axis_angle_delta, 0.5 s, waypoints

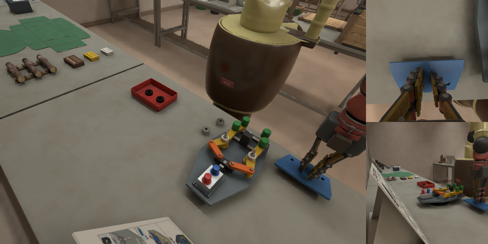R 412 384 58, 1 0 -100, -10 -99 0, 15. Base. Camera 888 255 504, -60 -39 -70, -61 79 8

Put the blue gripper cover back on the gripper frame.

position: 3.2 -6.0 9.6; rotation: -0.66 0.75 -0.03 0.2; gripper: 0.7
base: 0.0 0.0 0.0
